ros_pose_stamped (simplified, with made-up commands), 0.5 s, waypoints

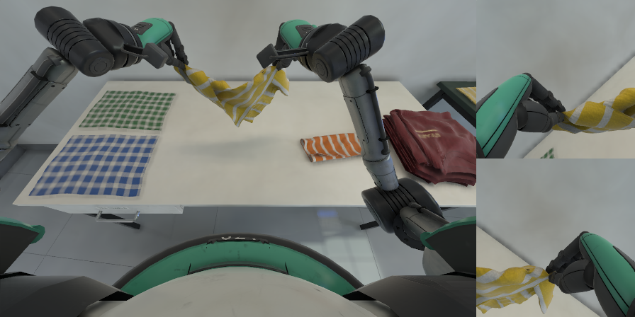R 523 -103 1159, 54 8 -84, 83 13 54, 0, tips 11 40 124, 22 48 125, 3 52 126, -13 47 122, -28 49 109. L 525 146 1159, 50 -18 -84, -80 28 -54, 0, tips 15 -41 125, 22 -51 126, 5 -51 125, -13 -47 121, -27 -49 110. Base. Head 0 54. Camera 93 0 1369, 54 0 -84, 0 -100 0
right_pose: {position: {x: 0.5234, y: -0.1032, z: 1.1588}, orientation: {x: 0.625, y: 0.728, z: 0.215, w: 0.186}}
right_gripper: {position: 0.0000}
right_thumb: {thumb_x: 0.0108, thumb_y: 0.0396, thumb_z: 0.1243}
right_index: {index_x: 0.0216, index_y: 0.0480, index_z: 0.1249}
right_middle: {middle_x: 0.0026, middle_y: 0.0517, middle_z: 0.1255}
right_ring: {ring_x: -0.0129, ring_y: 0.0472, ring_z: 0.1220}
right_little: {little_x: -0.0278, little_y: 0.0486, little_z: 0.1094}
left_pose: {position: {x: 0.5253, y: 0.1457, z: 1.1595}, orientation: {x: -0.554, y: 0.784, z: -0.228, w: 0.160}}
left_gripper: {position: 0.0000}
left_thumb: {thumb_x: 0.0146, thumb_y: -0.0414, thumb_z: 0.1248}
left_index: {index_x: 0.0221, index_y: -0.0509, index_z: 0.1259}
left_middle: {middle_x: 0.0048, middle_y: -0.0507, middle_z: 0.1252}
left_ring: {ring_x: -0.0129, ring_y: -0.0474, ring_z: 0.1214}
left_little: {little_x: -0.0270, little_y: -0.0495, little_z: 0.1096}
base: {forward: 0.0000, left: 0.0000, turn_left: 0.000}
head: {pan: -0.001, tilt: 0.949}

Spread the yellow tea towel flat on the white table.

right_pose: {position: {x: 0.5268, y: -0.1218, z: 1.1993}, orientation: {x: 0.620, y: 0.723, z: 0.231, w: 0.199}}
right_gripper: {position: 0.0002}
right_thumb: {thumb_x: 0.0192, thumb_y: 0.0762, thumb_z: 0.1054}
right_index: {index_x: 0.0183, index_y: 0.0282, index_z: 0.1153}
right_middle: {middle_x: 0.0050, middle_y: 0.0406, middle_z: 0.1195}
right_ring: {ring_x: -0.0129, ring_y: 0.0480, ring_z: 0.1219}
left_pose: {position: {x: 0.5286, y: 0.1278, z: 1.1992}, orientation: {x: -0.565, y: 0.768, z: -0.243, w: 0.178}}
left_thumb: {thumb_x: 0.0195, thumb_y: -0.0781, thumb_z: 0.1047}
left_index: {index_x: 0.0181, index_y: -0.0279, index_z: 0.1148}
left_middle: {middle_x: 0.0049, middle_y: -0.0408, middle_z: 0.1202}
left_ring: {ring_x: -0.0129, ring_y: -0.0482, ring_z: 0.1219}
left_little: {little_x: -0.0271, little_y: -0.0494, little_z: 0.1096}
base: {forward: 0.0000, left: -0.0002, turn_left: 0.000}
